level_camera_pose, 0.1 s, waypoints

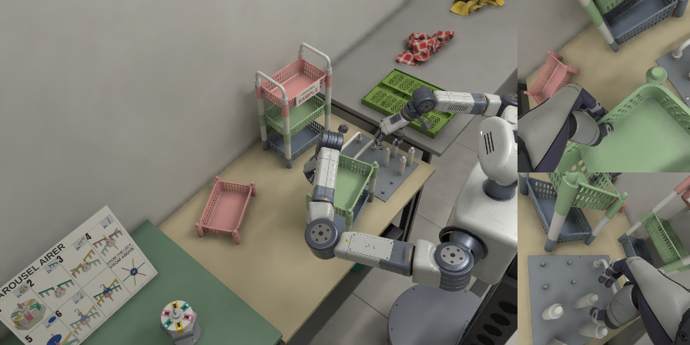R 369 1382 1252, 0 100 0, -100 0 -8, 45, tips 15 17 124, 23 77 126, 6 76 125, -10 41 65, -22 39 60. L 108 1341 1067, 29 93 -21, 76 -36 -54, 0, tips 15 -36 124, 21 -51 126, 4 -50 126, -13 -47 121, -28 -48 109. Base. Camera 1508, -7 77 64, 100 9 0
R592846563500600500400500492045t500500500i500500500m500500500r500500500l500500500 L527835517529593479576464446000t500500500i500500500m500500500r500500500l500500500 B500500500

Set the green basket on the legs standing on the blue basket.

R592848563500600500400500492038t500505501i500494500m500495500r500500499l501500500 L527835517528594479576465446000t501494498i500503499m500501499r500502499 B500499500
